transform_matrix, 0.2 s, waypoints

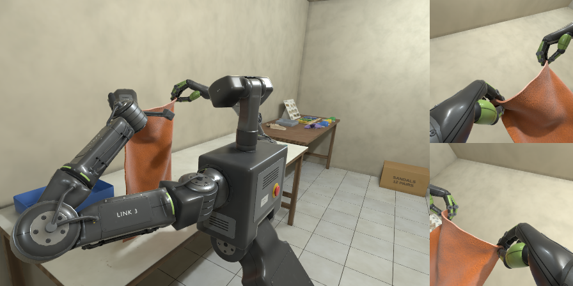R 368 -70 1320, 68 46 -57, 47 32 82, 0, tips 15 49 121, 21 58 126, 4 58 124, -12 53 122, -27 54 110. L 368 155 1294, 69 -45 -56, -47 31 -83, 0, tips 12 -50 120, 22 -56 126, 3 -60 124, -12 -52 122, -27 -54 109. Base. Camera -318 694 1438, 53 -81 -27, -83 -56 5
right matrix: -0.563 0.475 0.676 0.368 0.826 0.322 0.462 -0.070 0.002 0.819 -0.573 1.320; gripper: 0.000; thumb: 0.015 0.049 0.121; index: 0.021 0.058 0.126; middle: 0.004 0.058 0.124; ring: -0.012 0.053 0.122; little: -0.027 0.054 0.110
left matrix: -0.547 -0.470 0.693 0.368 -0.837 0.313 -0.448 0.155 -0.006 -0.825 -0.565 1.294; gripper: 0.000; thumb: 0.012 -0.050 0.120; index: 0.022 -0.056 0.126; middle: 0.003 -0.060 0.124; ring: -0.012 -0.052 0.122; little: -0.027 -0.054 0.109
base: 0.000 0.000 0.000

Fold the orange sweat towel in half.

right matrix: -0.564 0.474 0.676 0.374 0.826 0.322 0.462 -0.069 0.002 0.819 -0.573 1.315; thumb: 0.019 0.070 0.108; index: 0.020 0.039 0.117; middle: 0.005 0.050 0.121; ring: -0.013 0.053 0.122; little: -0.027 0.055 0.110
left matrix: -0.540 -0.478 0.693 0.372 -0.842 0.314 -0.439 0.155 -0.008 -0.820 -0.572 1.288; thumb: 0.019 -0.071 0.108; index: 0.020 -0.037 0.117; middle: 0.004 -0.052 0.121; ring: -0.013 -0.052 0.122
